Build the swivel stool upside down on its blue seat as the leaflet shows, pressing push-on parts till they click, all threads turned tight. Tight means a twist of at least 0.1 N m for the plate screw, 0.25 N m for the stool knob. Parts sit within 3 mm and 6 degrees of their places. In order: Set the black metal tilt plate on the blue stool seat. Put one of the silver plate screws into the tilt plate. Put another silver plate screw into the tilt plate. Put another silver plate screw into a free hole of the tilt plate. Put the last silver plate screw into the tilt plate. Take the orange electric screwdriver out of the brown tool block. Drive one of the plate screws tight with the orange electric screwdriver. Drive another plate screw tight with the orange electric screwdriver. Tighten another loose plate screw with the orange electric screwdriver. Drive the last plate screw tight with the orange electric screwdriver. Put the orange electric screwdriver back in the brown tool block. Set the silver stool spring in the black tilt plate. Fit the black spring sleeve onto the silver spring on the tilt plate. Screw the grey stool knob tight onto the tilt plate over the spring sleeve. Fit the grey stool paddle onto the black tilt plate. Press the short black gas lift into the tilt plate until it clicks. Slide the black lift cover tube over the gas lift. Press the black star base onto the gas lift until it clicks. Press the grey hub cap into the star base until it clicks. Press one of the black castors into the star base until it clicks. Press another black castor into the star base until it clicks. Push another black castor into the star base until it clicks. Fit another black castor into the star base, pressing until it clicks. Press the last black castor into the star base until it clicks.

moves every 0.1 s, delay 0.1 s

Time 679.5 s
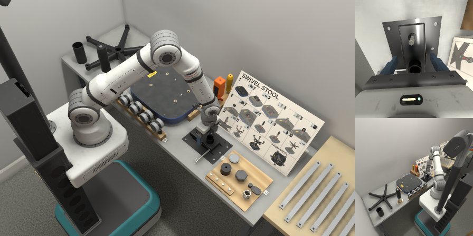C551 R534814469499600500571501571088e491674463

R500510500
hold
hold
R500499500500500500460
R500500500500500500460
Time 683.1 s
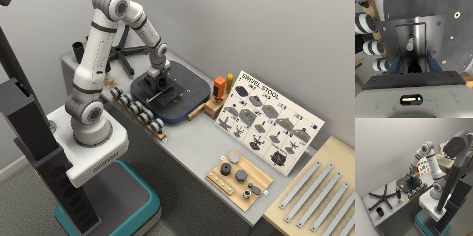C551 R477785530500600500570500571066e445648492

R498508502
R499503500
R500499500
hold
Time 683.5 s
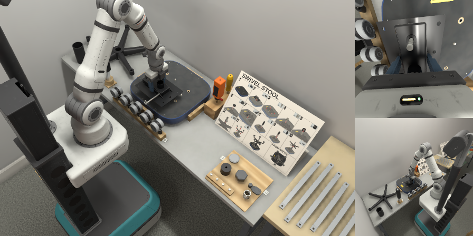C551 R475790532499600500571500571066e446651496

hold
hold
R507499508
R516502518
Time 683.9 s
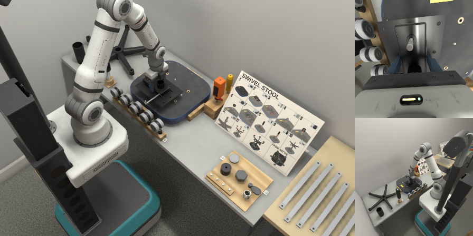C551 R475790532500600500571500571066e446651496

R527508529
R531512532
R527515528
R518516519
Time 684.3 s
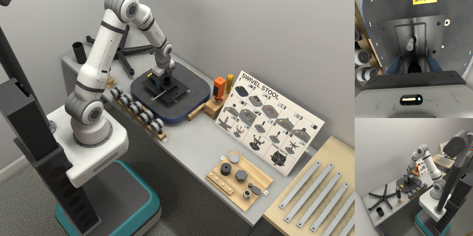C551 R485793542499600500570501571066e452658502

R508511509
R502504503
hold
hold
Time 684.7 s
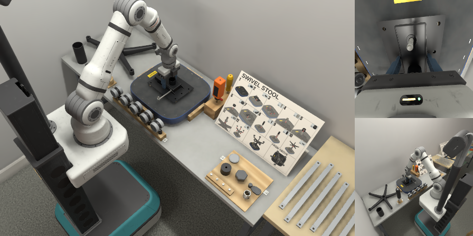C551 R490799547499600500570500571066e457664507

R500496499
hold
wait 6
R499497499
R499498498
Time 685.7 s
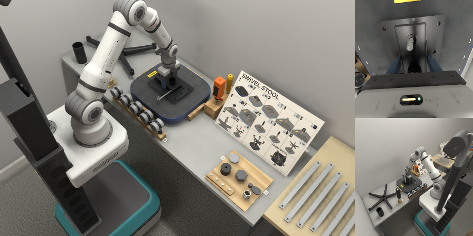C551 R489799547500600500570500571066e457664507

R499501498
R500504499
R500505500
R500504500
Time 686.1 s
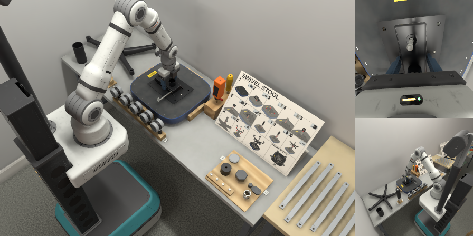C551 R489801547500600500570500571066e457665508

hold
hold
R499499499500500501500
hold
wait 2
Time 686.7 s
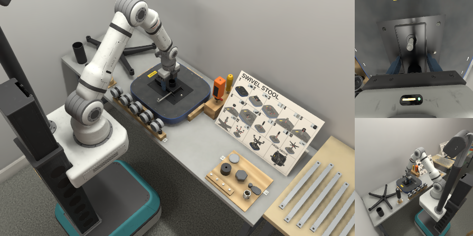C551 R489802547500600501570500571066e458666508

R500497500500500500500
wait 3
R500500500500500500518
hold
hold
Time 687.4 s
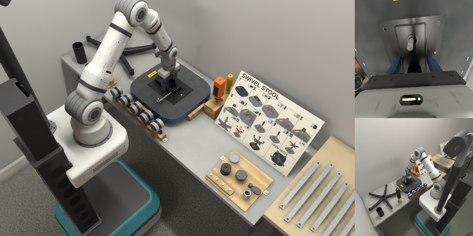C551 R489802547500600501570500571069e458666508

hold
hold
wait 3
R500494499
R500487499
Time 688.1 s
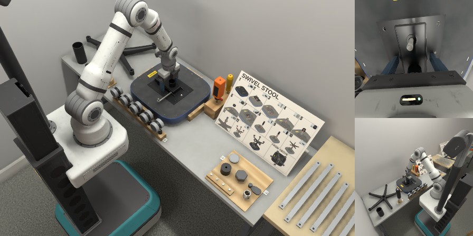C551 R489802547500600501570500571084e458666508

R500478500
R501471498
R504466489
R509466477500500500460
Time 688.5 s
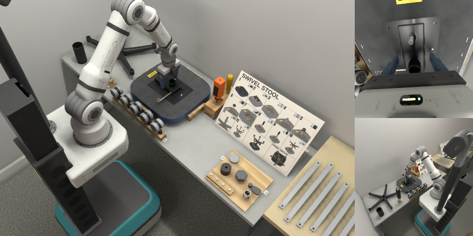C551 R489795546500600501570500571084e455661505

R516474459500500500460
R521483445500500501460
R524491437499500501460
R525496435499500500460
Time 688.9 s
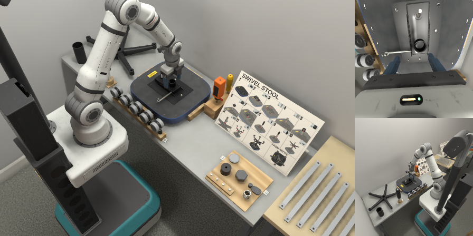C551 R495784532499600501570500571072e454653492

R525501435499500499460
R526503434
R526504434
R526506434
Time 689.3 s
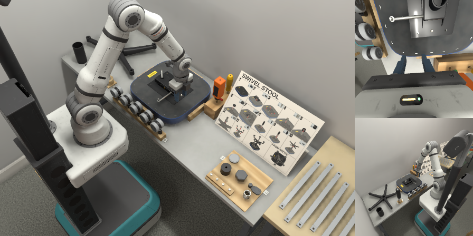C551 R505783505500600501570500571036e459650479

R525507435
R525508435
R526509435
R526510434
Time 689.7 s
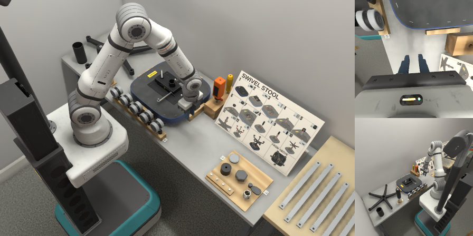C551 R515786479500600501570500571023e466651466

R526511434
R526511435
R526513435
R525515436
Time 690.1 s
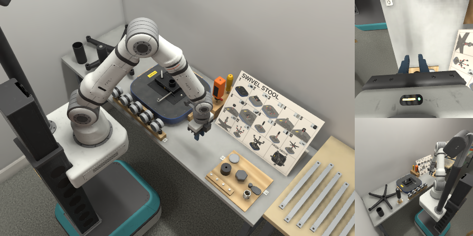C551 R526790453500600500570500571023e474655452

R524520440
R521524447
R516526462
R509524478
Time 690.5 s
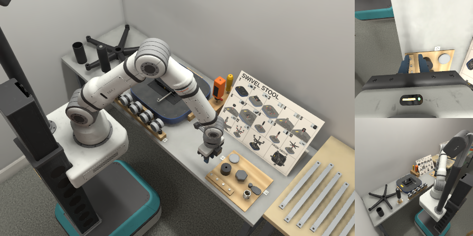C551 R535797428500600500570500571023e482664438

R504518491
R502512497
R501506499
hold
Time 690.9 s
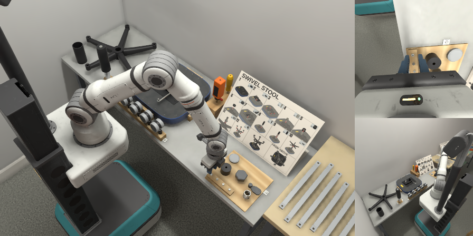C551 R537805422500600500570500571023e487670434

hold
hold
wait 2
R499507497
R499514495
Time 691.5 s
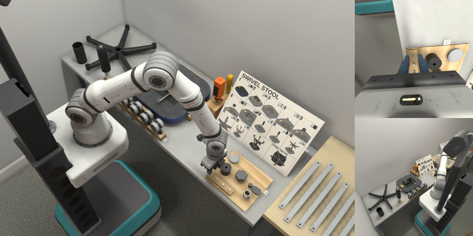C551 R537805422500600500570500571023e487670434

R499518496
R500514498
R499509500
hold
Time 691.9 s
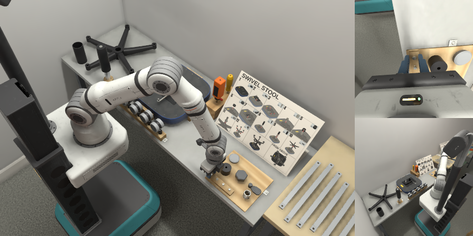C551 R537812421500600500570500571023e490674433

hold
R500499500500500500476
hold
hold
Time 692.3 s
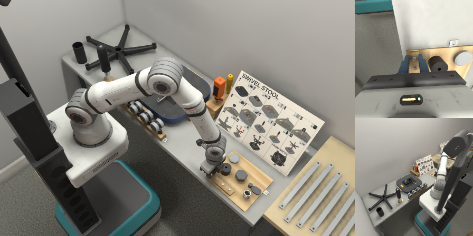C551 R537812421500600500570500571023e490675433

hold
hold
hold
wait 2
R500488500
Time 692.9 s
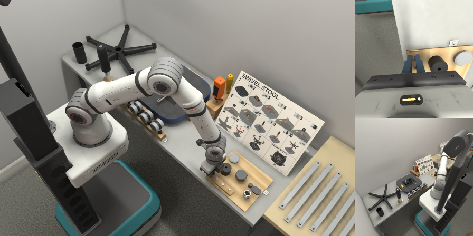C551 R537812421500600500570500571010e490675433

R500476502
R498465511
R495464524
R492467542
